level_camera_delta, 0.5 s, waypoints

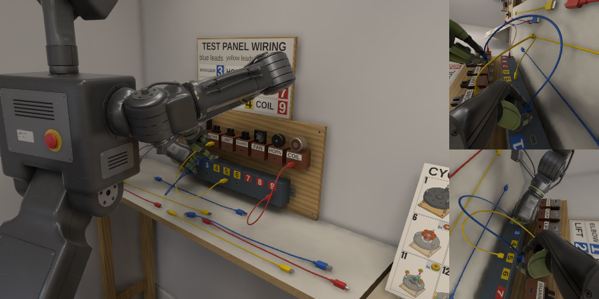R -49 339 1143, 64 71 29, -42 0 91, 4, tips 14 33 125, 16 59 127, 7 45 63, -10 43 56, -22 42 51. L -114 439 1287, 51 72 47, -70 3 71, 4, tips 16 -33 124, 16 -58 126, 7 -45 63, -10 -43 56, -22 -42 51. Base. Camera 509, 0 27 96, 100 -1 0

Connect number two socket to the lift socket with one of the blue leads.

R500500500500500500496t502510497i501489497m500500500r500500500l501499500 L506500511502504502496t504461479i508540476m500500500r500500501l500500501 B500500500
